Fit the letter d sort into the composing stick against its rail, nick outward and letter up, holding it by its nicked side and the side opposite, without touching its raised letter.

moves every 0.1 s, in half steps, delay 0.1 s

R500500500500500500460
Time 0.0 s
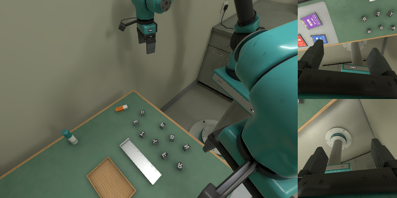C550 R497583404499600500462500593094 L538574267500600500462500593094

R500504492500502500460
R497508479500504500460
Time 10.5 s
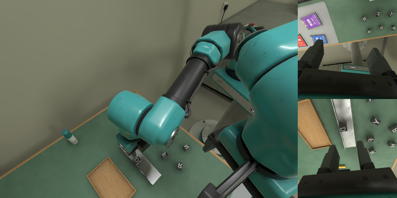C550 R489613295499600499572501569040 L538574267500600500462500593094

hold
hold
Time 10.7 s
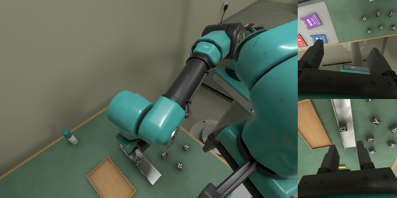C550 R489613295499600499572501569040 L538574267500600500462500593094

done
